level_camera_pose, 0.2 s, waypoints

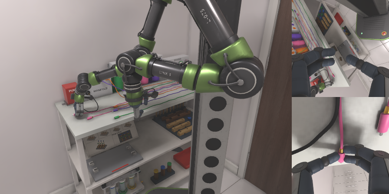R -434 580 1086, -21 96 -17, 52 -4 -85, 6, tips 0 -10 126, 12 13 130, -12 13 131. L -27 383 761, 20 77 61, -18 64 -75, 21, tips 0 20 130, 12 -18 131, -12 -18 131. Base. Camera 591, -1 40 92, 100 4 0
R392645521479596483552496415006t500500500i500500500m500500500 L493596440520577561482564425021t500500500i500500500m500500500 B500500500

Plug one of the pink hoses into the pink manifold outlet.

R392639523476596487541498409000t500509496i500492496m500491496
